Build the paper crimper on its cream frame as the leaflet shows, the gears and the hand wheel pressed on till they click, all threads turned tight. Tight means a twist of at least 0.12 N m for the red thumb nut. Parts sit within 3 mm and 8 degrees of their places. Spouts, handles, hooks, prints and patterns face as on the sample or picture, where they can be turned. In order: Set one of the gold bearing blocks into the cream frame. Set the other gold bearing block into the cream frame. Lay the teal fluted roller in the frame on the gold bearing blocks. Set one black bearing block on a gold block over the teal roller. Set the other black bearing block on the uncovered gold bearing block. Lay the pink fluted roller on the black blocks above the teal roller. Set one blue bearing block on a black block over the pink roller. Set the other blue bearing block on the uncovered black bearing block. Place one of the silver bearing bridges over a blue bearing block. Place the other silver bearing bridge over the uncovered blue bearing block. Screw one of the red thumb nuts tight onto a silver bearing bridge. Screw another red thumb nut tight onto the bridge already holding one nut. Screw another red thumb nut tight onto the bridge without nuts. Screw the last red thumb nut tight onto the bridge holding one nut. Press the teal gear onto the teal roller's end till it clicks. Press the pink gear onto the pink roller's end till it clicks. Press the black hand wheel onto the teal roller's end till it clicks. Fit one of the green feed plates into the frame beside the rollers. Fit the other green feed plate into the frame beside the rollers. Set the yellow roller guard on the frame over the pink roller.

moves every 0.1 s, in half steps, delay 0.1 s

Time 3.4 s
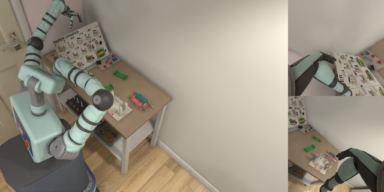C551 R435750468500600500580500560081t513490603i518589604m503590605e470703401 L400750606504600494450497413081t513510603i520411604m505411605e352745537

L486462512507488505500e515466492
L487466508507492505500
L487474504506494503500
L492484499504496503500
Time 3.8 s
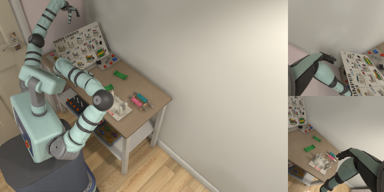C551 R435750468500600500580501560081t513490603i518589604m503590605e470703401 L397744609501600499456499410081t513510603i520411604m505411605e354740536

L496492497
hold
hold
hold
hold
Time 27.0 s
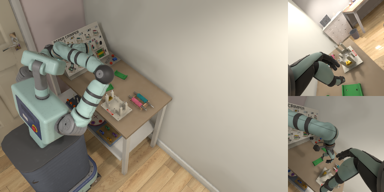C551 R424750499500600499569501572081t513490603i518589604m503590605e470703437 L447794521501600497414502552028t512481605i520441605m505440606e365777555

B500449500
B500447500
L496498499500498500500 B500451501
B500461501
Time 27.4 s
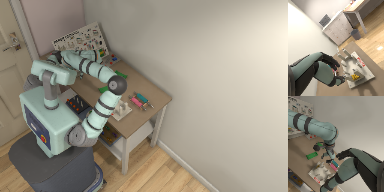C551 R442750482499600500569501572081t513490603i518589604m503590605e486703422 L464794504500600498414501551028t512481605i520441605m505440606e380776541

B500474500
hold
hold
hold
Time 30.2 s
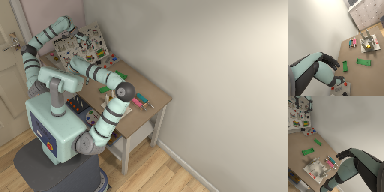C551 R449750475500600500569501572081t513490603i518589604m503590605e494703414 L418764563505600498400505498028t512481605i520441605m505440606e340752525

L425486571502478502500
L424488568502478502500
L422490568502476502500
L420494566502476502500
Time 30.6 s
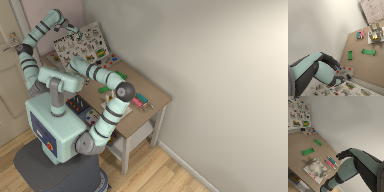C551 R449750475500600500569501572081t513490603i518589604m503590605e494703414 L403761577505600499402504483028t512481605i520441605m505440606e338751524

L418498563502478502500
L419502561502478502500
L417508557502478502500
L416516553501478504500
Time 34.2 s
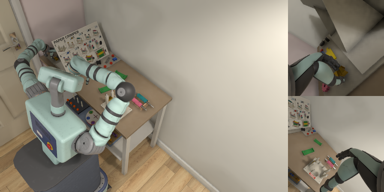C551 R449750475500600500569501572081t513490603i518589604m503590605e494703414 L349837605500600500432500427028t512481605i520441605m505440606e328776518

hold
L501496496
hold
Lt500496500i500502501m500504500
Lt500493500i500504501m500506500
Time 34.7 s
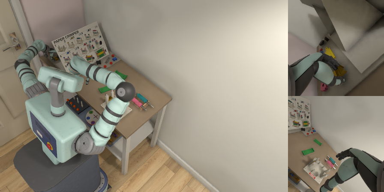C551 R449750475500600500569501572081t513490603i518589604m503590605e494703414 L349838605500600500432500427028t512481605i520441605m505440606e328777518

Li500505500
Lt500495500i500507500m500506500
Lt500499500i500507500m500502500
Lt500497499i500502499m500502499
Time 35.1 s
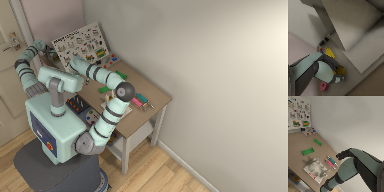C551 R449750475500600500569501572081t513490603i518589604m503590605e494703414 L349838605500600500432500427017t512476605i520446606m505446606e328777518

Lt501491497i499502498m500504497
Lt502485495i499504498m500506497
Lt502484495i499506498m500507497
Lt501486496
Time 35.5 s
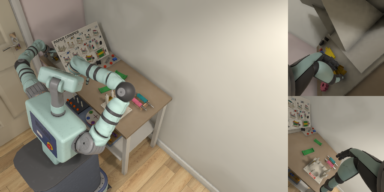C551 R449750475500600500569501572081t513490603i518589604m503590605e494703414 L349838605500600500432500427015t513474604i520446605m506447605e328777518

Li499507498
hold
hold
L501464496502500500500
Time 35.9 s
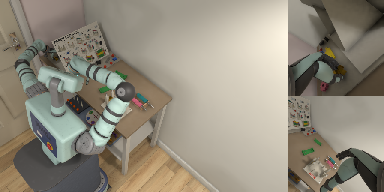C551 R449750475500600500569501572081t513490603i518589604m503590605e494703414 L349838605500600500432500427015t513474604i520446605m506447605e328777518

L501432496502502500500
L499410496500508500500
L498400498500510500500
L500392498500512500500
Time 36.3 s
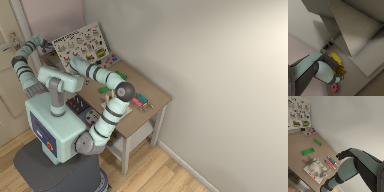C551 R449750475500600500569501572081t513490603i518589604m503590605e494703414 L349823605500600500429500429015t513474604i520446605m506447605e326771518

L500390498500516498500
L502390498502516498500
L507392495502516498500
L512392492500518498500
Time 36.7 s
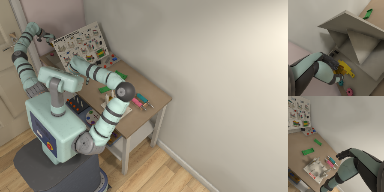C551 R449750475500600500569501572081t513490603i518589604m503590605e494703414 L350800606501600501422502438015t513474604i520446605m506447605e329762520

L518392489500518498500
L527396484502518498500
L536400480502520498500
L545406473500520498500
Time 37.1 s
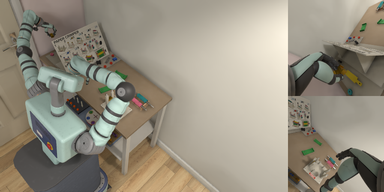C551 R449750475500600500569501572081t513490603i518589604m503590605e494703414 L354777604503600502414503450015t513474604i520446605m506447605e336755524

L557412465500520498500
L564424458500522498500e512476498
L571436451501522496500
L576448446501522496500
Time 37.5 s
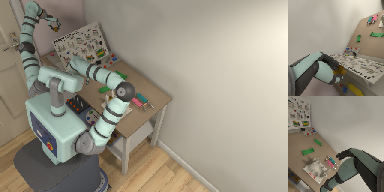C551 R449750475500600500569501572081t513490603i518589604m503590605e494703414 L368759597504600502407504464015t513474604i520446605m506447605e342748525

L581458443501524496500
L583468441501524496500
L585476439501522496500
L586484435499522496500
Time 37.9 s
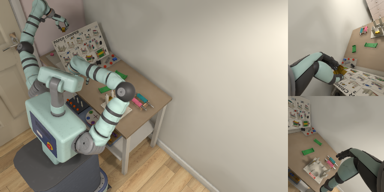C551 R449750475500600499569501572081t513490603i518589604m503590605e494703414 L388751584506600502402506483015t513474604i520446605m506447605e340747524

L586490433499524496500
L584496433498524498500
L584500433498524498500
L585504431498524498500
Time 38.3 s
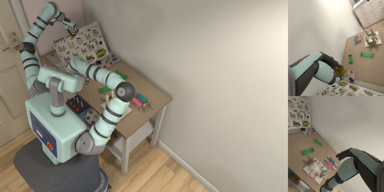C551 R449750475500600500569501572081t513490603i518589604m503590605e494703414 L404750572507600501400507498015t513474604i520446605m506447605e342749526

L585508429498524498500
L583512431498524498500
L581516430498522500500
L581518428498522500500
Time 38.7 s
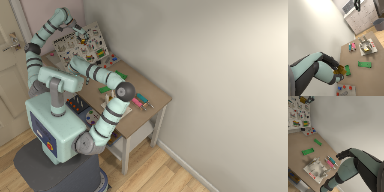C551 R449750475500600500569501572081t513490603i518589604m503590605e494703414 L422752557507600500402507516015t513474604i520446605m506447605e348752529

L581520428498524500500
L577524428500522500500
L577526428500522500500
L575526427500522500500
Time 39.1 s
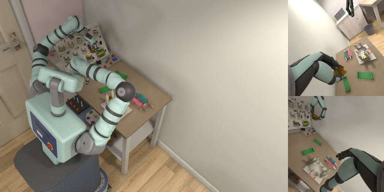C551 R449750475500600500569501572081t513490603i518589604m503590605e494703414 L440758542506600499406506532015t513474604i520446605m506447605e359756533

L573530425500520502500
L572532425500520502500t502486496m499507498
L570532425500520500500
L567536426500518500500
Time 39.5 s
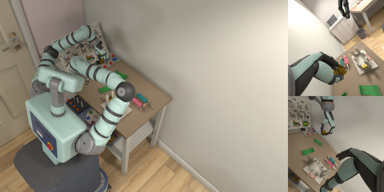C551 R449750475500600500569501572081t513490603i518589604m503590605e494703414 L456765527503600499412504547015t513474604i520446605m506447605e373760535

L567538426500518500500
L565540426500518500500
L561542425502516502500
L559546425502516502500e572536480
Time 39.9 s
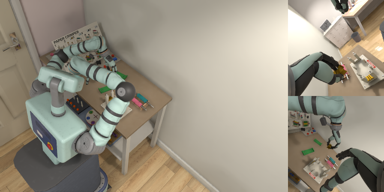C551 R449750475500600499569501572081t513490603i518589604m503590605e494703414 L473776509501600499420502560015t513474604i520446605m506447606e392766533

L557548424500514500500
L553552424500512500500
L549556425500512500500
L543560426500508500500
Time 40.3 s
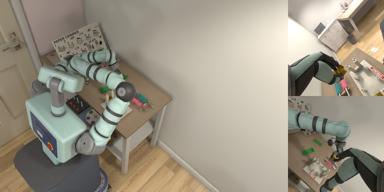C551 R449750475500600500569501572081t513490603i518589604m503590605e494703414 L484786495500600500426500567015t513474604i520446605m506447606e403772529

L536566429
L526570442
L515570458
L506564479
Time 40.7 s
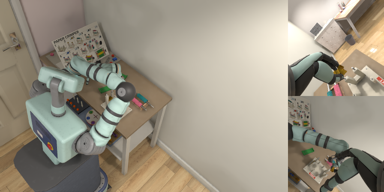C551 R449750475500600500569501572081t513490603i518589604m503590605e494703414 L491802481500600500428500569015t513474604i520446605m506447606e412781523

L499552494e496544487
L498528498
hold
hold
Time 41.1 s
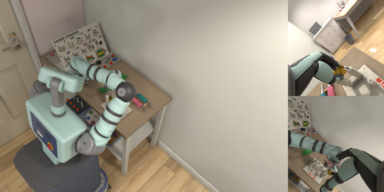C551 R449750475500600500569501572081t513490603i518589604m503590605e494703414 L492811479500600499428501569015t513474604i520446605m506447606e412790520

L498496498502500500500
hold
L498500500500502498500
L498502500500504498500
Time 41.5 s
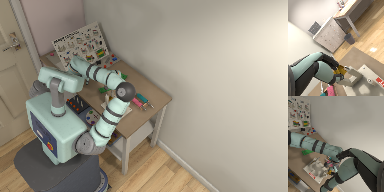C551 R449750475500600500569501572081t513490603i518589604m503590605e494703414 L492811479501600500428500569015t513474604i520446605m506447606e411790520

L498504500502504498500
L498504500502504498500
L498504498
L498506498
